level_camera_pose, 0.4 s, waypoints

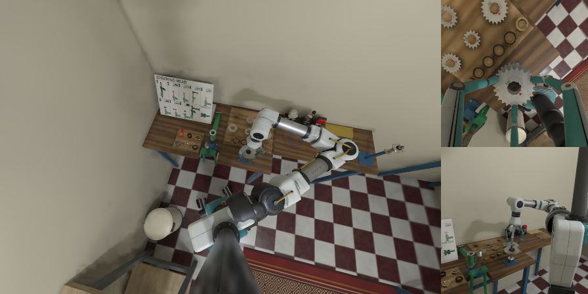R 175 870 306, 0 100 0, 3 0 -100, 81, tips 0 -46 199, 40 24 199, -41 24 199. Base. Camera 1785, 0 93 36, 100 0 0
R544717327500600500503500400081t500500500i500500500m500500500 B500500500

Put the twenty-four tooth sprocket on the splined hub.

R544718326500600500504500400066t500508499i489494499m510495499
